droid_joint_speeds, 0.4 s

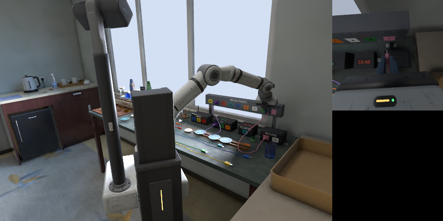R joints 81 49 62 20 42 -37, 232 -775 188, 30 -43 -85, -83 -56 0, 12. Torso joints 430. Base. Camera -815 88 615, 93 -19 -30, -22 -97 -6

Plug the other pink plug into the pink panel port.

[0.00, 0.06, -0.07, -0.08, 0.00, 0.13, 1.00, 0.000, 0.000, 0.000, 0.000]
